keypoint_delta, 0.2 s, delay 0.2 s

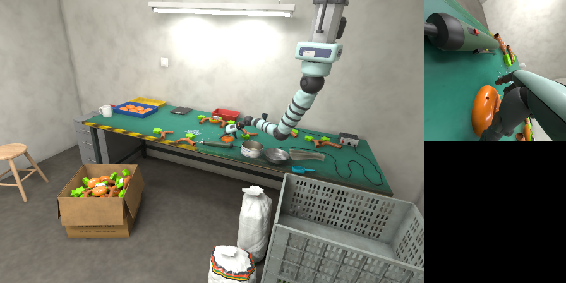R 165 772 1682, -9 86 50, -100 -7 -7, 83, tips 14 -20 120, 27 113 121, 5 43 74, -11 40 66, -27 38 59. Base. Camera 1544, 2 44 90, 100 -5 0

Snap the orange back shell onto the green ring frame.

R500509500505501500496500499t500500500i500500499m500500501r500500500l500500500 B500500500
